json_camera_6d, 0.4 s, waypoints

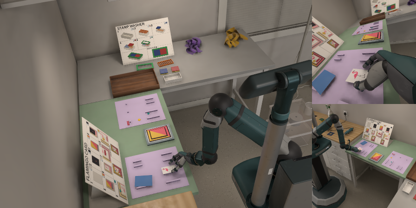R 86 334 1624, -72 66 21, -16 -46 87, 33, tips 15 13 124, 15 80 125, 6 43 74. Base. Camera 1360, -9 -74 -67
{"arm": {"position": [0.086, 0.334, 1.624], "rotation": [-0.674, -0.594, -0.440, -0.163, -0.461, 0.872], "gripper": 0.033, "thumb": [0.015, 0.013, 0.124], "index": [0.015, 0.080, 0.125], "middle": [0.006, 0.043, 0.074]}, "base": [0.000, 0.000, 0.000]}

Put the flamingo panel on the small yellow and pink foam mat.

{"arm": {"position": [0.087, 0.338, 1.628], "rotation": [-0.675, -0.594, -0.439, -0.160, -0.462, 0.872], "gripper": 0.033, "thumb": [0.015, 0.013, 0.124], "index": [0.015, 0.080, 0.125], "middle": [0.006, 0.043, 0.074]}, "base": [0.000, 0.000, 0.000]}
